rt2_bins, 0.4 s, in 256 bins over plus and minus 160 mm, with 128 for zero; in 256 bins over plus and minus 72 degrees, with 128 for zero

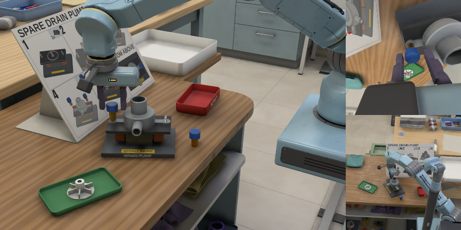R 531 438 109, 1 -1 -100, -89 -46 -1, 37. Camera -48 1151 547, 43 -78 -46, -87 -49 1

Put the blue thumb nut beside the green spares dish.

0 128 118 128 129 128 48 124
